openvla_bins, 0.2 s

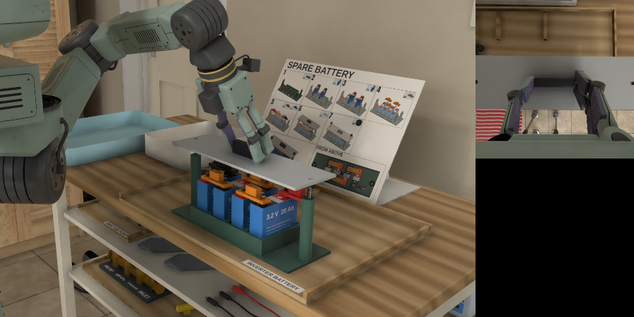R 15 -25 1000, 31 77 56, 68 24 -70, 69. Base. Camera 471, 2 -95 -31

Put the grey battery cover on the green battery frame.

127 133 129 129 129 127 122 128 128 128
